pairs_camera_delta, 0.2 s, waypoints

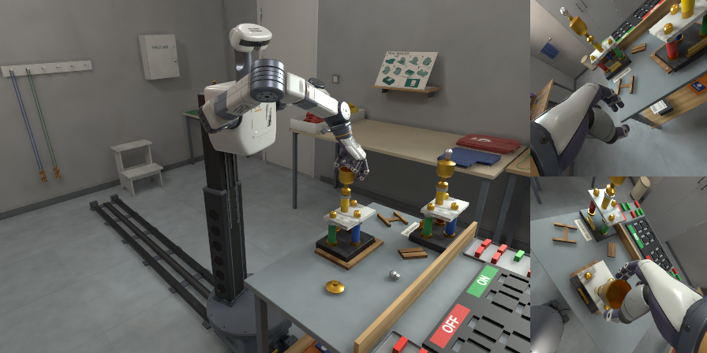R 297 -13 1227, -23 85 47, 89 37 -25, 68, tips 15 5 124, 24 88 125, 6 88 125, -10 40 65, -22 39 59. L 389 -50 1575, 3 92 38, -68 -26 69, 35, tips 15 -22 124, 24 -72 125, 6 -72 126, -10 -40 66, -21 -39 60. Base. Camera 775, -3 -92 -38

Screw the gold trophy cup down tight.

R: position x=+1 y=+0 z=+1 rotation rx=-0.8 ry=-24.8 rz=-10.3 grip=+1 thumb thumb_x=+0 thumb_y=-1 thumb_z=+0 index index_x=+0 index_y=+0 index_z=+0 middle middle_x=+0 middle_y=-1 middle_z=+0 ring ring_x=+0 ring_y=+0 ring_z=+1 little little_x=+0 little_y=+0 little_z=+0 | L: position x=+0 y=+0 z=+0 grip=+1 thumb thumb_x=+0 thumb_y=+1 thumb_z=+0 index index_x=+0 index_y=+0 index_z=+0 middle middle_x=+0 middle_y=+0 middle_z=+0 ring ring_x=+0 ring_y=+0 ring_z=+0 little little_x=+0 little_y=+0 little_z=+0 | base forward=+0 left=+0 turn_left=+0.0
